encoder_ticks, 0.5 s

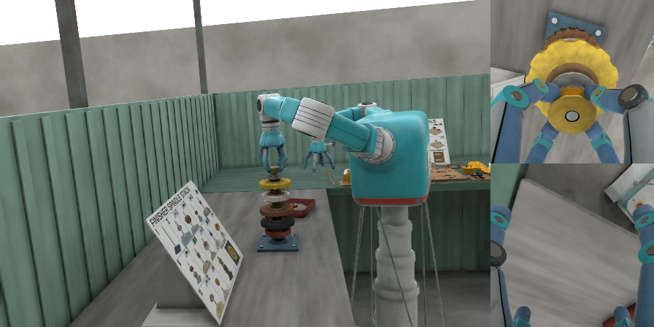R joints 70 85 -65 120 95 -84 -38, 393 -351 915, 1 0 -100, 1 100 0, 126, tips 0 -73 123, 73 0 123, 0 72 123, -72 0 123. L joints 99 97 -75 124 -64 95 -53, 342 357 1050, -1 0 -100, -22 -98 0, 33, tips 0 23 123, 24 0 123, 0 -23 122, -23 0 123. Torso joints 386. Base. Camera -199 1695 1324, 43 -89 -17, -90 -42 -7
2844,3017,1306,3416,3131,1097,1610,126,0,-73,123,73,0,123,0,72,123,-72,0,123,3174,3146,1200,3455,1316,3127,1443,33,0,23,123,24,0,123,0,-23,122,-23,0,123,386,0,0,2048

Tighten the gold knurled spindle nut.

2844,3017,1306,3415,3131,1097,1609,126,0,-73,123,72,0,123,0,72,123,-72,0,123,3139,3143,1243,3454,1312,3132,680,18,0,1,112,-4,2,108,0,3,108,5,2,108,386,0,0,2048
